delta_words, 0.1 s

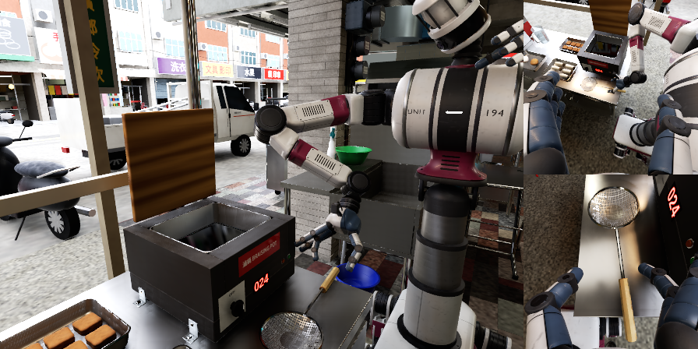R 184 431 736, -39 72 -57, -83 0 57, 76, tips 0 -48 145, 23 103 129, 0 46 147, -23 103 129. L 465 -69 645, -78 57 26, 36 8 93, 126, tips 0 76 145, 23 -74 147, 0 -74 147, -23 -74 147. Camera 542, 0 25 97, 100 2 0

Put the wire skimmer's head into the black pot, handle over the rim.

R right 10 down 24 away 18 tipaway 0 open 1t500500500i500500500m500500500r500500500 L right 0 tipaway 0
